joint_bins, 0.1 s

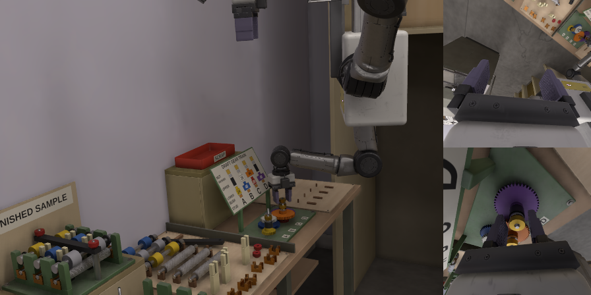R joints -13 -1 -1 114 -1 -101 65, 313 -226 74, 0 0 -100, -90 -43 0, 40. L joints 12 125 12 104 130 -103 19, 327 461 729, 0 0 -100, 0 -100 0, 94. Torso joints 498. Base. Camera 173 1678 756, 18 -95 -23, -98 -17 -7

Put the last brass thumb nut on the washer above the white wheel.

129 140 119 128 137 128 141 109 128 128 128 128 128 128 128 255 128 128 128 128
